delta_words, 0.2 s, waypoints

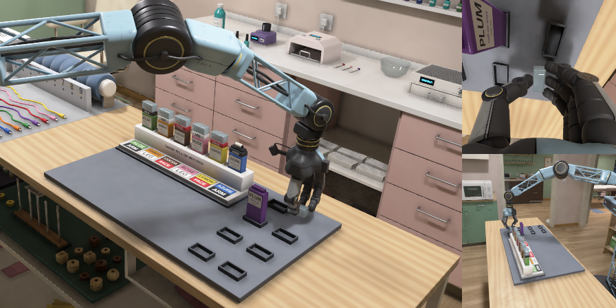R 246 779 1296, 2 100 2, 53 -3 85, 19, tips 0 -22 175, 30 19 178, 0 20 178, -30 19 178. Camera 1692, 3 44 90, 100 -8 0

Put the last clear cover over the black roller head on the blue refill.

R left 22 up 68 away 20 cw 1 close 15t500511496i500494498m500493498r500495498
